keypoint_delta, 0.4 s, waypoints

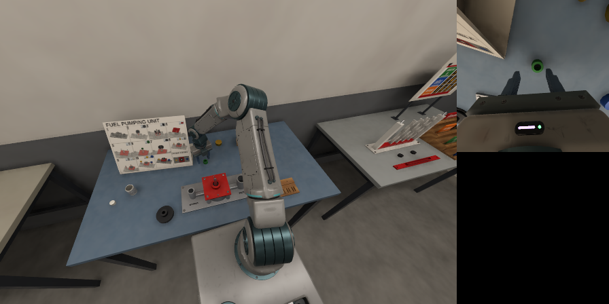R -148 710 568, 0 100 0, 83 0 56, 54. Base. Camera 759, 0 75 66, 100 0 0

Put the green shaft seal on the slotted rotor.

R506527512 B500500500
